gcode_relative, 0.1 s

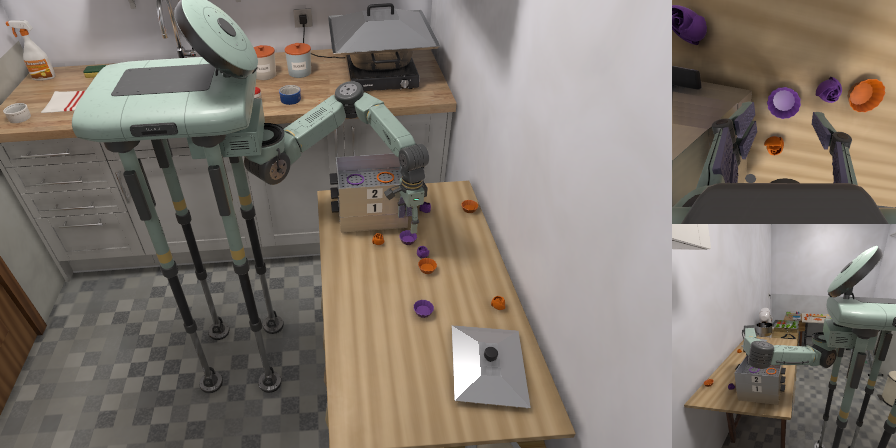R 669 -114 208, 0 0 -100, 19 -98 0, 72. Base. Camera 422 -1357 1311, 1 75 -66, 100 -5 -4

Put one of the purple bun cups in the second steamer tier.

G91 G1 X0.0 Y0.0 Z-16.1 A0.0 B0.0 C0.3 S69.4
